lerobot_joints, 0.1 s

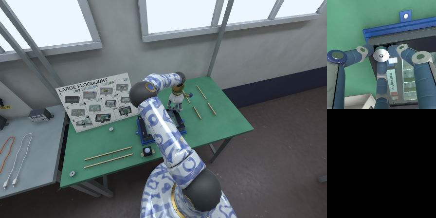R joints -23 66 -60 90 63 63 167, 567 -124 886, 0 -1 -100, -77 64 -1, 25, tips 0 -23 146, 17 10 147, -16 10 147. Torso joints 585. Base. Camera 14 130 1605, 61 -19 -77, -29 -96 0
{"j1.pos": -23.3, "j2.pos": 65.9, "j3.pos": -60.5, "j4.pos": 89.5, "j5.pos": 62.7, "j6.pos": 63.1, "j7.pos": 166.7, "grip.pos": 18, "thumb_x.pos": 0.0, "thumb_y.pos": -22.8, "thumb_z.pos": 146.5, "index_x.pos": 16.8, "index_y.pos": 10.4, "index_z.pos": 146.8, "middle_x.pos": -15.8, "middle_y.pos": 10.2, "middle_z.pos": 146.7, "t1.pos": 585.5, "forward.pos": 0.0, "left.pos": 0.0, "turn_left.pos": 0.0}

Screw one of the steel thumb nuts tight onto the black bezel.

{"j1.pos": -22.9, "j2.pos": 65.2, "j3.pos": -59.1, "j4.pos": 89.3, "j5.pos": 61.2, "j6.pos": 61.8, "j7.pos": 142.3, "grip.pos": 20, "thumb_x.pos": 0.0, "thumb_y.pos": -24.9, "thumb_z.pos": 146.6, "index_x.pos": 18.8, "index_y.pos": 11.5, "index_z.pos": 146.8, "middle_x.pos": -17.9, "middle_y.pos": 10.2, "middle_z.pos": 145.8, "t1.pos": 586.7, "forward.pos": 0.0, "left.pos": 0.0, "turn_left.pos": 0.0}
